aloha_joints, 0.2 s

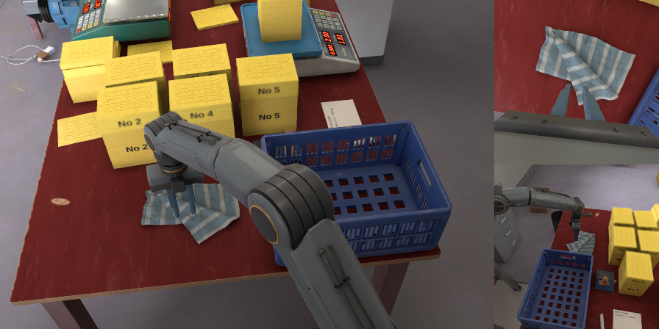R joints -33 39 75 0 65 26, 675 374 64, 0 0 -100, 13 -99 1, 30. Torso joints 478. Camera -119 242 1082, 67 -3 -74, -10 -99 -5
[-0.568, 0.688, 1.315, -0.006, 1.139, 0.445, 0.23, 0.478]

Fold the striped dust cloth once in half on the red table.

[-0.566, 0.647, 1.397, -0.025, 1.096, 0.155, 0.23, 0.478]
